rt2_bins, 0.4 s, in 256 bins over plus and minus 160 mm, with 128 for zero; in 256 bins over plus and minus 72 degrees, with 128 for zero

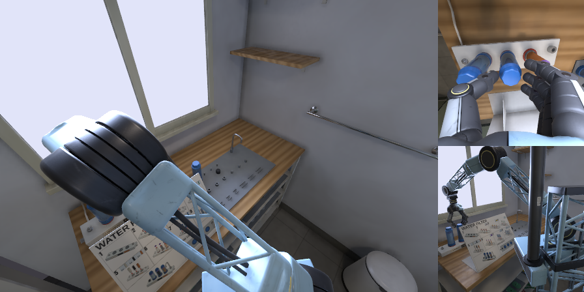R 521 621 1016, 5 -7 -100, 53 -84 9, 50, tips 0 -38 176, 30 34 178, 0 36 178, -30 34 178. Base. Camera 24 195 1637, 76 -8 -64, -10 -99 0

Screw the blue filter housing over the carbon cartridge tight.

0 127 128 128 128 129 197 172 128 128 128 128 128 128 128 128 128 128 128 128 128 128 128
